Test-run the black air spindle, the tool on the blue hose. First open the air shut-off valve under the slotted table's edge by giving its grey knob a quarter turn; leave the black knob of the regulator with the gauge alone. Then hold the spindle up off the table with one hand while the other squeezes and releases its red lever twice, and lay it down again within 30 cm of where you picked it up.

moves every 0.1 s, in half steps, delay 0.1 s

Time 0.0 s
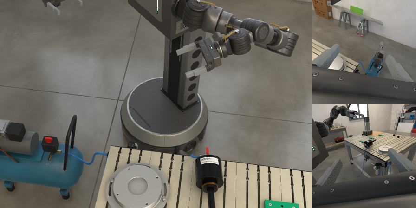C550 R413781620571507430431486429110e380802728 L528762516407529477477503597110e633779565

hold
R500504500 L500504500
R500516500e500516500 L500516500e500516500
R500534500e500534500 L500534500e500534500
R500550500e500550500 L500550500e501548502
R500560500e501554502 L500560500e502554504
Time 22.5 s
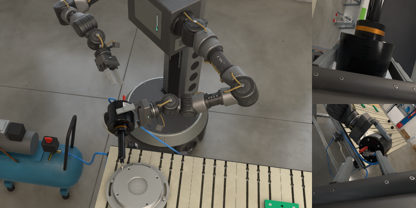C550 R467820544544543422458433439056e402807647 L468832506406507467493400498106e594806525

L500484506
R502494510
hold
R502494510
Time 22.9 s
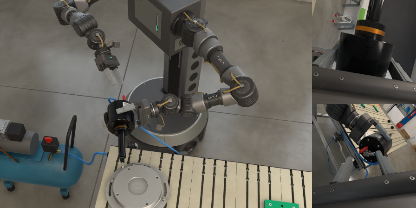C550 R467820544544543422458433439056e401807648 L468832506406506466494400499106e594806524

hold
R500496506
hold
hold
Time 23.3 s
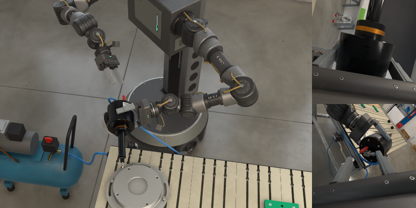C550 R467819544544543422458433439056e401807648 L468832506406506466494400499106e594806524

hold
hold
hold
hold
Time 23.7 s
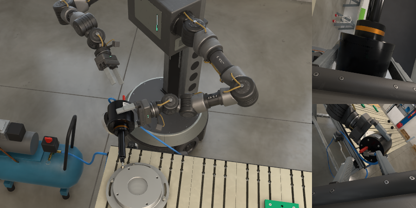C550 R467819544544543422458433439056e401807648 L468832506406506466494400499106e594806524

hold
hold
hold
hold
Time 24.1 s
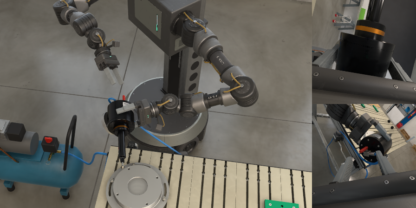C550 R467819544544543422458433439056e401807648 L468832506406506466494400499106e594806524

hold
hold
hold
hold
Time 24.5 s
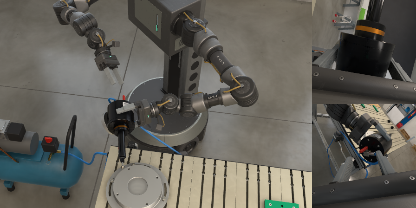C550 R467819544544543422458433439056e401807648 L468832506406506466494400499106e594806524

hold
hold
hold
hold
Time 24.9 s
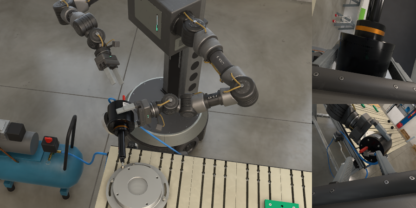C550 R467819544544543422458433439056e401807648 L468832506406506466494400499106e594806524

hold
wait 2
R506504489500500496500
R512512471500498494500
R516518461501498493500
